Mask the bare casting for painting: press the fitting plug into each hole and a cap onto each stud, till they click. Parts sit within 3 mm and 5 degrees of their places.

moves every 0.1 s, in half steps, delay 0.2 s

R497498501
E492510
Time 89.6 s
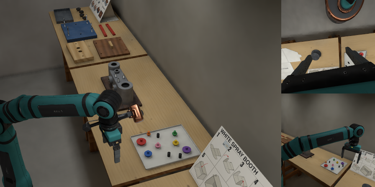C536 R464747489500600500457500590110

E471534
E442568
E414601
E394625
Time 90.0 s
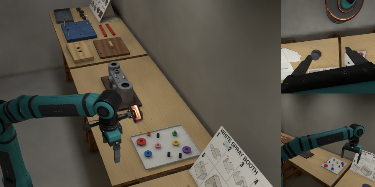C536 R465747489500600500457500590110

E387633
E395624
E417598
E448561
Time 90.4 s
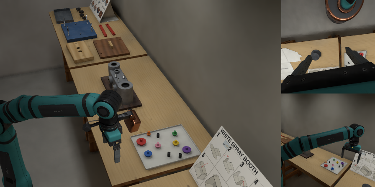C536 R465747489500600500457500590110

hold
hold
hold
hold
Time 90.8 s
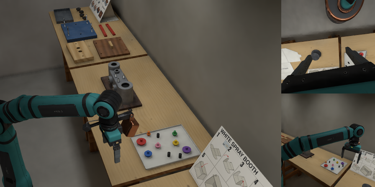C536 R465747489500600500457500590110

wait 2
R500508518500500500460
R505522536500500500460
R513544561501500498460
R520560583501500498460
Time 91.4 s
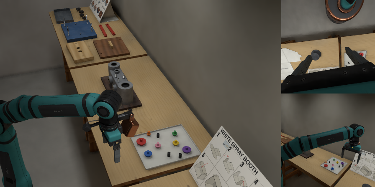C536 R465748491500600500457500590078

R526572599503500493471
R528580609506500487500
R531582612509500482500
R532582615510502478500
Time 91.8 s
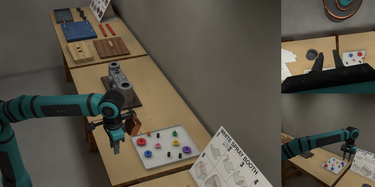C536 R469759505502600501457500590030

R533580617511502477500
R534580620512502475500
R534578622512502475500
R534576622512500475500
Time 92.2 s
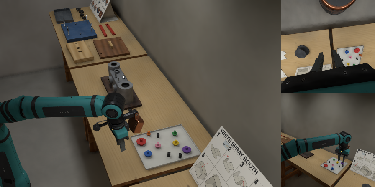C536 R474771521512599505458500591030

R534574622512500475500
R534574621513500473500
R534574623514502474500
R534572623514502475500
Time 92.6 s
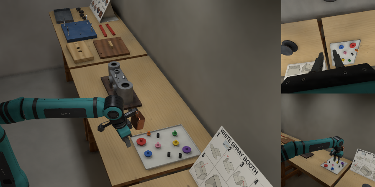C536 R481785543526596511458501591030

R535572621513502475500
R535572621511502476500
R534574620511500476500
R532574621510500478500
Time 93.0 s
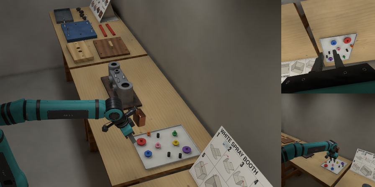C536 R486796560537591516459500591030

R533574619508500482500
R533574619
R530572611
R528570602503500497500
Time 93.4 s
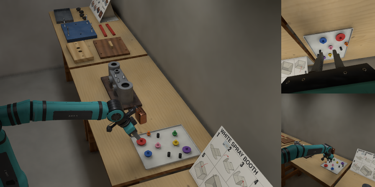C536 R492810581548586520460501592030

R520558579
R515546557
R508528532
hold
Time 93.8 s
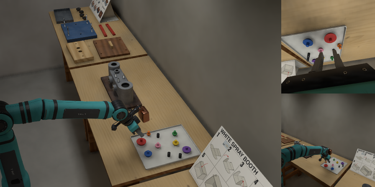C536 R496820595549585521460501592030

hold
hold
hold
hold
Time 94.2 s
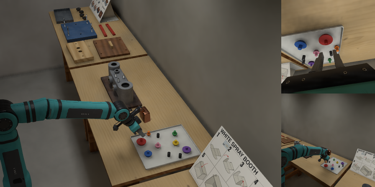C536 R497822597549585521460500592030

hold
R496496498
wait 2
R496516498
R497536497
R497552497
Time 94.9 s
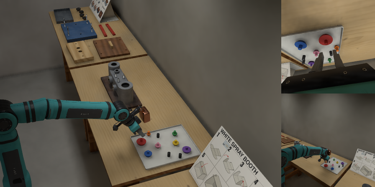C536 R496823597549585521460500592030

R499554497
R498544499
R498532499
R498516499
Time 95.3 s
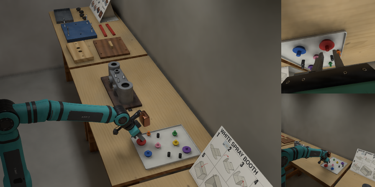C536 R496831597549585521460500592030

hold
hold
hold
R498498499500500500470
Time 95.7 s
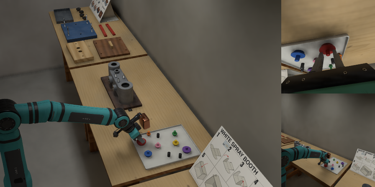C536 R496833597549585521460500592030

hold
hold
hold
hold
hold
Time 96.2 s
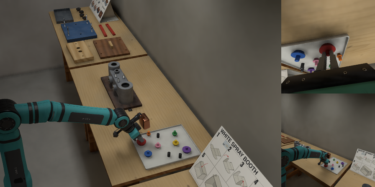C536 R496833597549585521460500592011

R500478500
R498454505
R491426525
R483408549500498500500
R475402576500492500500
R471402596500486500500
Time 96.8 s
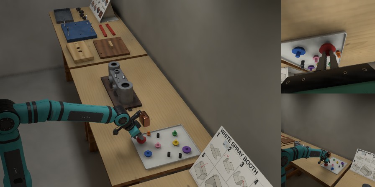C536 R496826599549585521460500592011

R467408612500480500500
R464416622500476500500
R462426629501474498500
R462434632503474499500
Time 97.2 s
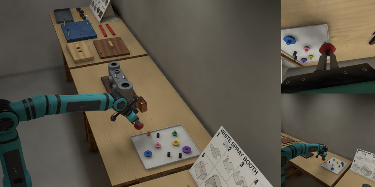C536 R491810616547585525452501588011

R461442635502474501500
R463446638502474501500
R463454640502472501500
R463458642503472500500
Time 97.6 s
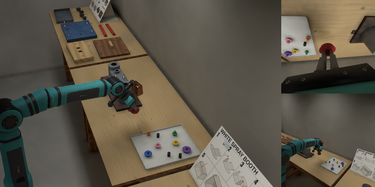C536 R486801635543585530441501581011

R464468643503472500500
R463472646503474500500
R463482647501476501500
R464490645500478500500
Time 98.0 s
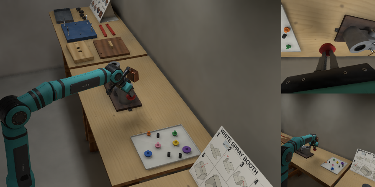C536 R480795658538585537430501571011

R468500639500484500500
R470510627502488499500
R478518599503494500500
R483520568
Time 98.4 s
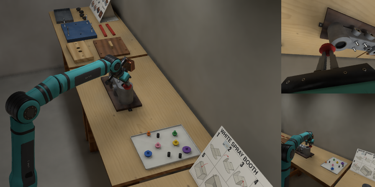C536 R474794684534585540422501563011

R491514537
R495506517
R498502504
hold
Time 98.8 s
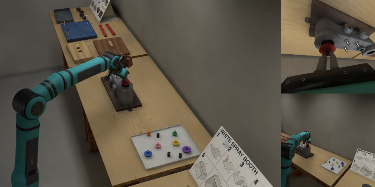C536 R472797692533585542421500562011

hold
hold
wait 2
R499496496
hold
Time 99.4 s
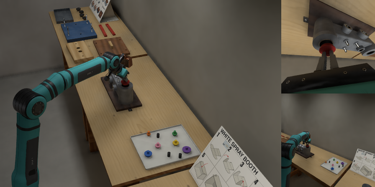C536 R472797693533585542421500562011

hold
R499506496
R499516496
R499522496
R499522496
R499520496
R499520496
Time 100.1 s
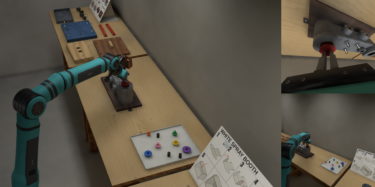C536 R472800692533585542421500562011

R499516496
R499510498
hold
hold
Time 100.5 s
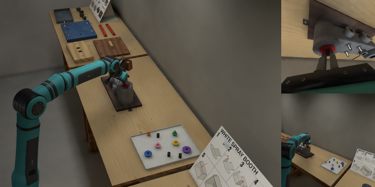C536 R472803692533585542421500562011

R500500497
R500494497
hold
hold
hold
R498492497500500500519
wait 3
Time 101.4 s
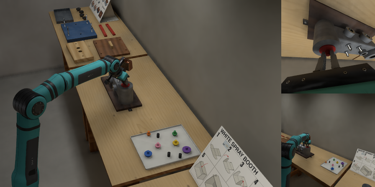C536 R472802692533585542421500562030

R500498497
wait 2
R495478494
R493460485500502500500
R497448454500506500500
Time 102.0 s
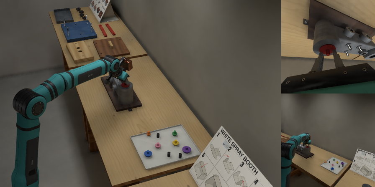C536 R472801692533585542421500562030

R507454421500512500500
R520472387500518500500
R529492369502524499500
R534508362502526499500
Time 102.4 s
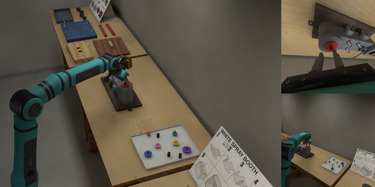C536 R473795680536585540426500567030

R536518360501528499500
R538522360500530497500
R540526360499532499500
R541530359498532499500
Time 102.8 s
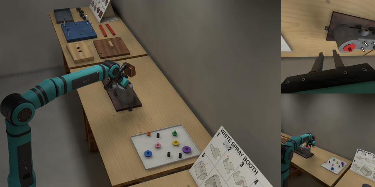C536 R478797661541584536435499576030

R541532360500532500500
R541536360501532498500
R540536361499532497500
R539536363499532497500
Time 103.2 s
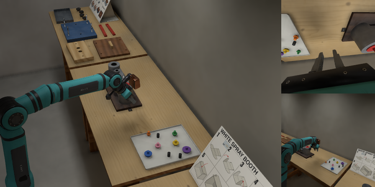C536 R485803639547584528449499586030

R539538362498530499500
R539538361498530499500
R541542363498526499500
R540542366499522497500
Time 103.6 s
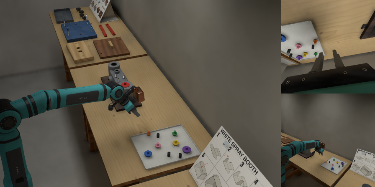C536 R491809617551583520465499594030

R541544366
R538544367
R539546370498504499500
R536546377
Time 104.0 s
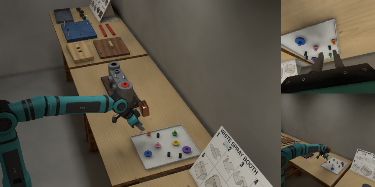C536 R499817593554583515473500596030

R535546389
R526542412
R519534437
R510520463
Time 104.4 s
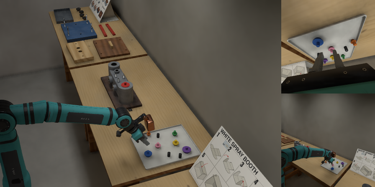C536 R504825576553583514474500597030

hold
hold
hold
hold
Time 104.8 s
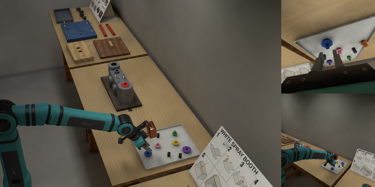C536 R505827573554583514474500597030

hold
R498498501
R497498503
hold
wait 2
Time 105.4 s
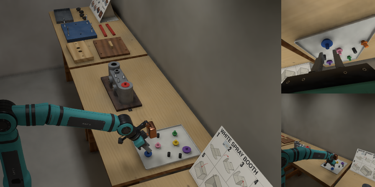C536 R505827573554583514474500597030

R498498499
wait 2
R498514499
R498528499
R498536499
R498532499
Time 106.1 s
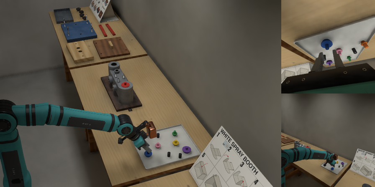C536 R505830573554583514474500597030

R498520499
hold
hold
hold
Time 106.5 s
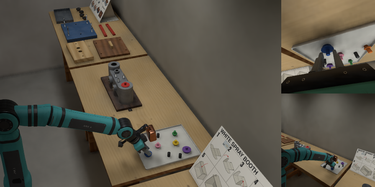C536 R505833573554583514474500597030

hold
R498498501500500500470
hold
hold
R498498499
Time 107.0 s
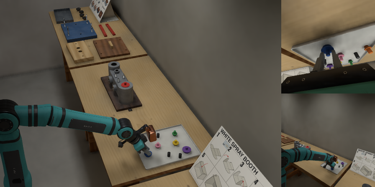C536 R505833573554583514474500597011

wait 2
R498478499
R497456503
R494428521
R488412544
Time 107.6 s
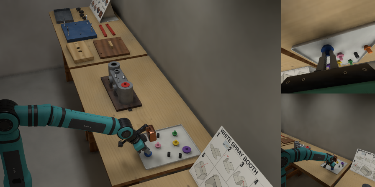C536 R505830574554583514474500597011

R480406573501498498500
R474410599502494501500
R470418614502488501500
R467428622502486501500
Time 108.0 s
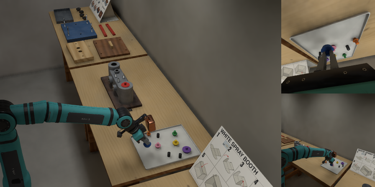C536 R503818583554583514474501596011

R465436627500482500500
R464442629500480500500
R463446633502480501500
R462450633502478501500
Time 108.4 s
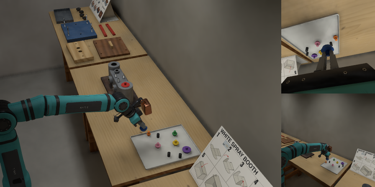C536 R498807603552583518465501594011

R459454634503478499500
R459456635503478499500
R460462638502478501500
R459464638502476501500
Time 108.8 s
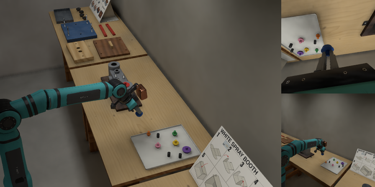C536 R491799627550583525454501589011

R459466639502476501500
R457468637502476501500
R456472638500476500500
R456474637500476500500
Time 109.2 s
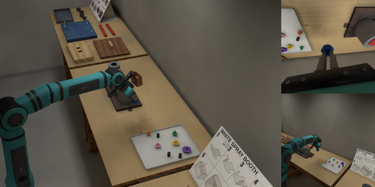C536 R485793649546583531443500582011

R456476639503476500500
R455478640503476500500
R455482639502476501500
R455484639502476501500
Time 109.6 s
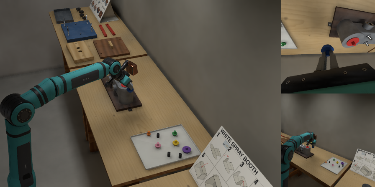C536 R479790669542583536434501575011

R455486639501476501500
R455488639503476500500
R453490637501476499500
R455492637502476499500
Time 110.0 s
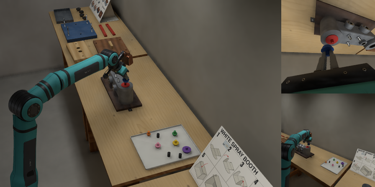C536 R470788694536583542424500565011

R454496636500478500500
R453498636501478502500
R452502635501480502500
R454504635503480501500
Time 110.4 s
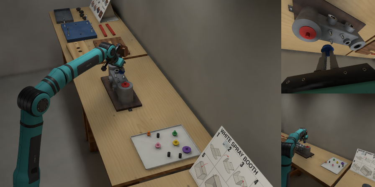C536 R463788716531584545416501555011

R453510634503482501500
R452514634503482501500
R453522625502486499500
R458528613502490499500
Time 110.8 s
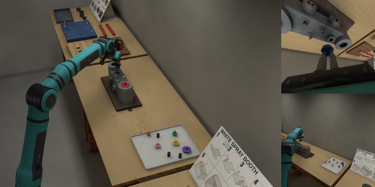C536 R456790738526583549411500546011

R468532583
R478530555
R489522528
hold
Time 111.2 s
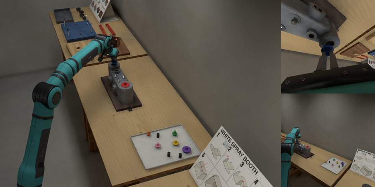C536 R451796752524583550410500543011

hold
hold
hold
hold
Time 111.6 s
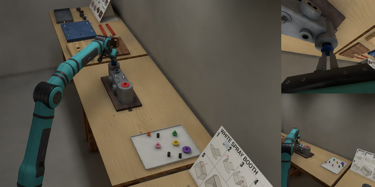C536 R451797753524583550410500543011

hold
R498494496
R500494496
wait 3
R498502496
R498506496
R498512496
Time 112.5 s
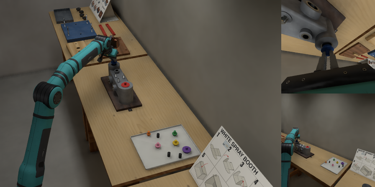C536 R451797753524583550410500543011

R498516496
R498520496
R498520496
R500514496
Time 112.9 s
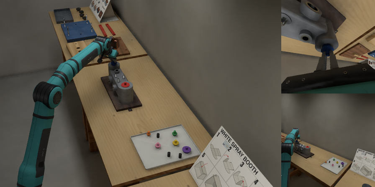C536 R451799753524583550410500543011

R500508496
hold
hold
R499500498
R498494496
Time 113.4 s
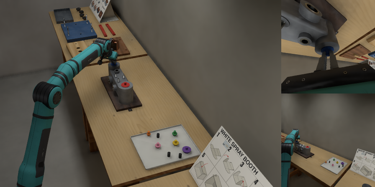C536 R451801753524583550410500543011

hold
hold
hold
R500492496
R500492496500500500519
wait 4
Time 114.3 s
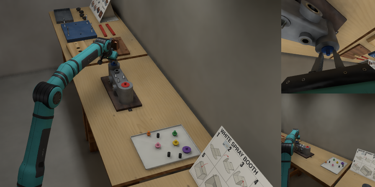C536 R451800753524583550410500543030

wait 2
R497478493
R496458482
R502442453
R512438419500502500500
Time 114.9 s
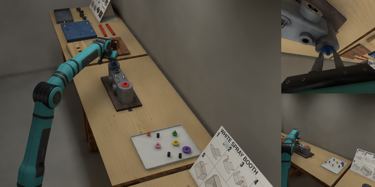C536 R450797751524583550410500543030

R526450388500506500500
R537464369500512500500
R544480363500516500500
R550490360500518500500
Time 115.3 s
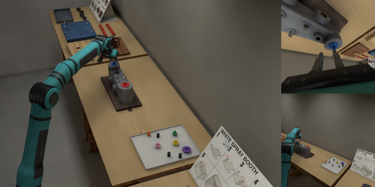C536 R455790735526583549411500546030

R554496360500520500500
R556502360498522501500
R557506360498522501500
R557510360500524500500
